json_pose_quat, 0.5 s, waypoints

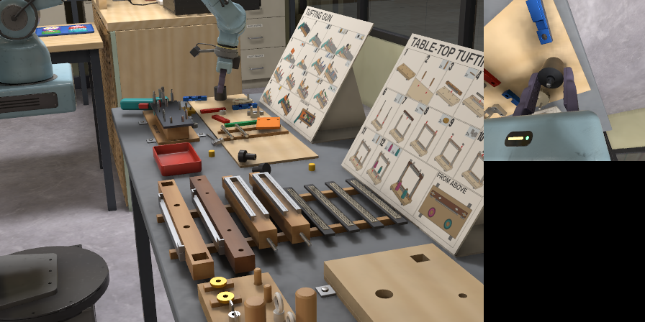R 603 -18 793, -20 6 -98, 25 97 0, 37. Base. Camera 188 -1858 1218, 23 91 -33, 96 -26 -4
{"arm": {"position": [0.603, -0.018, 0.793], "rotation": [0.102, -0.126, -0.987, -0.015], "gripper": 0.037}, "base": [0.000, 0.000, 0.000]}

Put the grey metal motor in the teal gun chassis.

{"arm": {"position": [0.602, -0.020, 0.799], "rotation": [0.102, -0.128, -0.986, -0.015], "gripper": 0.028}}
